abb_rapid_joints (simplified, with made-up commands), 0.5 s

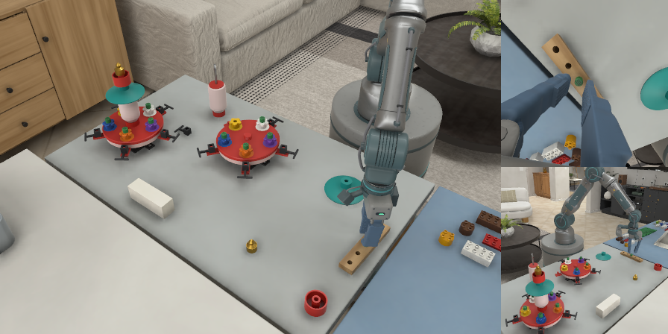R joints -24 28 109 -1 43 -102, 520 210 802, 0 0 -100, -80 -60 0, 25. Torso joints 35. Base. Camera 1216 465 1640, -56 -49 -67, -64 77 -3
MoveAbsJ [-24.3,27.6,108.6,-1.1,42.6,-101.5], v10, fine, tool0;
g_MoveTo 24.6;
Set_torso [35.1];
Set_base [0.0,0.0,0.0];

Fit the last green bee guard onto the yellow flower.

MoveAbsJ [-24.3,28.8,108.7,-1.1,41.2,-101.5], v20, fine, tool0;
Set_base [0.1,0.1,0.0];
